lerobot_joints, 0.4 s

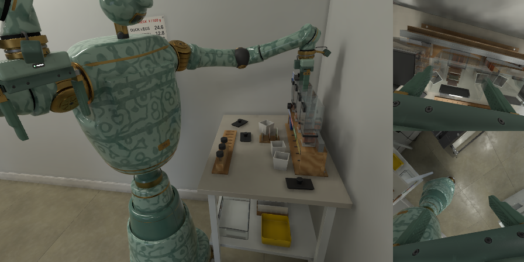R joints -36 99 84 132 -119 156 173, 249 -342 455, 0 0 -100, 0 -100 0, 110. L joints 65 62 -33 62 116 -138 65, 470 588 281, 1 0 -100, 40 -92 1, 92. Torso joints 388. Base. Camera 730 -490 610, -58 68 -45, 79 61 -10
{"right_j1.pos": -35.6, "right_j2.pos": 98.6, "right_j3.pos": 84.5, "right_j4.pos": 132.2, "right_j5.pos": -119.3, "right_j6.pos": 155.7, "right_j7.pos": 172.6, "right_grip.pos": 100, "left_j1.pos": 65.0, "left_j2.pos": 62.2, "left_j3.pos": -33.3, "left_j4.pos": 62.0, "left_j5.pos": 116.0, "left_j6.pos": -138.2, "left_j7.pos": 65.0, "left_grip.pos": 83, "t1.pos": 387.5, "forward.pos": 0.0, "left.pos": 0.0, "turn_left.pos": 0.0}

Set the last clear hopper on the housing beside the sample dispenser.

{"right_j1.pos": -35.4, "right_j2.pos": 98.5, "right_j3.pos": 84.4, "right_j4.pos": 132.2, "right_j5.pos": -119.5, "right_j6.pos": 156.0, "right_j7.pos": 172.3, "right_grip.pos": 100, "left_j1.pos": 66.3, "left_j2.pos": 62.3, "left_j3.pos": -34.5, "left_j4.pos": 62.7, "left_j5.pos": 117.2, "left_j6.pos": -140.0, "left_j7.pos": 66.9, "left_grip.pos": 79, "t1.pos": 387.2, "forward.pos": -0.1, "left.pos": -0.1, "turn_left.pos": 0.0}
